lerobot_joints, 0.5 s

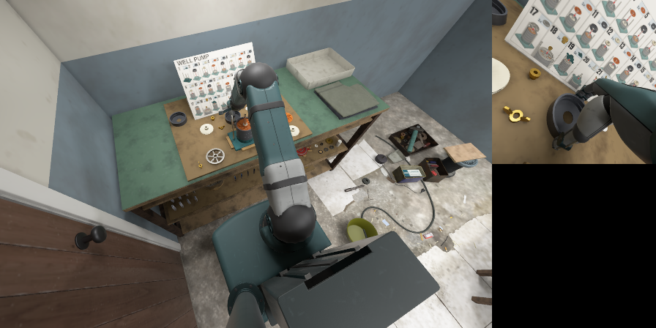R joints 10 57 84 1 0, 721 -97 34, 0 0 -100, 99 -17 0, 86, tips 15 -3 125, 21 98 125, 4 98 125. Torso joints 692. Base. Head -24 60. Camera 1 145 797, 46 -21 -86, -41 -91 0
{"j1.pos": 9.7, "j2.pos": 57.3, "j3.pos": 84.5, "j4.pos": 1.1, "j5.pos": -0.1, "grip.pos": 89, "thumb_x.pos": 15.2, "thumb_y.pos": -2.9, "thumb_z.pos": 124.6, "index_x.pos": 21.2, "index_y.pos": 97.7, "index_z.pos": 125.3, "middle_x.pos": 4.1, "middle_y.pos": 98.1, "middle_z.pos": 125.1, "t1.pos": 692.0, "forward.pos": 0.0, "left.pos": 0.0, "turn_left.pos": 0.0, "pan.pos": -24.4, "tilt.pos": 59.7}

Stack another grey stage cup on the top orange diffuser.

{"j1.pos": 9.7, "j2.pos": 49.3, "j3.pos": 88.1, "j4.pos": 5.5, "j5.pos": -0.2, "grip.pos": 74, "thumb_x.pos": 15.3, "thumb_y.pos": 8.3, "thumb_z.pos": 126.0, "index_x.pos": 20.6, "index_y.pos": 90.0, "index_z.pos": 126.4, "middle_x.pos": 4.4, "middle_y.pos": 94.1, "middle_z.pos": 125.3, "t1.pos": 692.0, "forward.pos": 0.1, "left.pos": 0.0, "turn_left.pos": 0.0, "pan.pos": -24.4, "tilt.pos": 59.6}
